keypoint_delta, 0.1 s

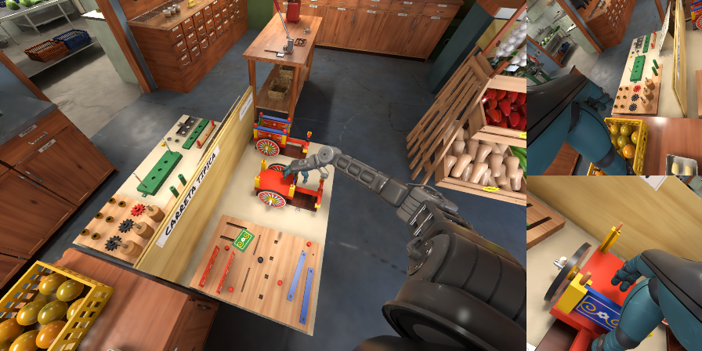R 152 780 534, -5 100 0, -96 -5 28, 78, tips 15 0 124, 23 94 126, 6 93 126, -10 39 64. L -463 263 -193, 0 100 0, 33 0 -94, 96, tips 15 12 123, 21 -106 124, 4 -106 125, -13 -107 122. Base. Head -48 55. Camera 1805, 0 81 58, 100 0 0

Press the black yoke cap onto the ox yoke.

R500500500505500499495499502t500497500i500502500m500503500r500501502 L500500500 B500500500
